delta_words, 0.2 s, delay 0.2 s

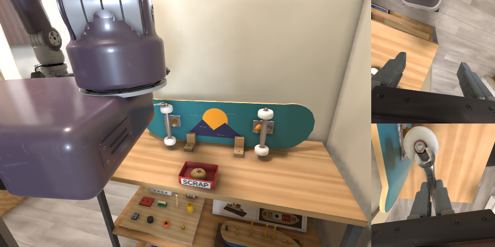R -169 264 817, 0 100 0, -4 0 -100, 14. L -399 216 618, 0 100 0, -99 0 13, 94. Base. Camera 495, -3 41 91, 100 6 0

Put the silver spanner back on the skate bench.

R right 36 up 15 near 40 tipaway 0 close 13 L left 1 B500500500
